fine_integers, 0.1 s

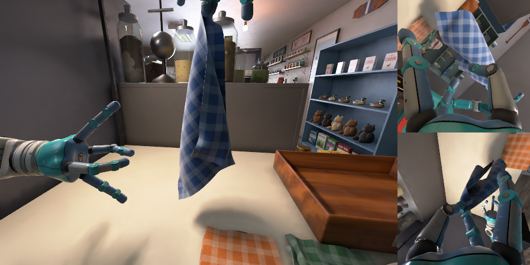R 467 43 437, 43 12 -89, -70 66 -25, 0, tips 0 -5 124, 76 0 122, 0 3 127, -76 0 122. L 417 194 183, 32 -94 -8, 95 32 -3, 28, tips 0 20 123, 93 0 112, 0 -20 123, -96 0 108. Base. Head 9 17. Camera 168 14 317, 94 14 -30, 15 -99 0
46697,4291,43743,-11244,24320,-993,0,0,-450,12438,7555,0,12207,0,302,12650,-7576,0,12182,41656,19362,18327,9932,14291,-9597,2755,0,2047,12338,9252,0,11178,0,-2048,12287,-9648,0,10820,0,0,0,1495,3001

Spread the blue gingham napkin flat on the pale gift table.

46698,4283,43760,-11249,24317,-995,0,0,1287,11403,7550,0,12210,0,-2478,10947,-7579,0,12189,41650,19352,18326,9943,14287,-9623,2781,0,2093,12303,9583,0,10794,0,-2085,12263,-9656,0,10812,-24,0,0,1498,3006
